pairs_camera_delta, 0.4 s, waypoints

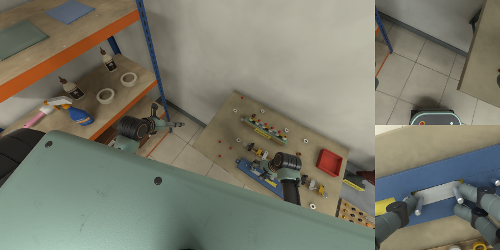R 386 254 759, -2 46 89, -65 -68 33, 40, tips 0 -29 146, 12 30 147, -12 26 146. L -97 -16 674, 34 -11 93, 93 18 -32, 126, tips 0 75 145, 12 -74 147, -12 -74 147. Base. Camera 1687, 0 -46 -89

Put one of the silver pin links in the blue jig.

R: position x=+0 y=+0 z=+0 grip=+11 thumb thumb_x=+0 thumb_y=-7 thumb_z=+0 index index_x=+0 index_y=+6 index_z=+0 middle middle_x=+0 middle_y=+7 middle_z=+0 | L: position x=+0 y=+0 z=+0 | base forward=+0 left=+0 turn_left=+0.0
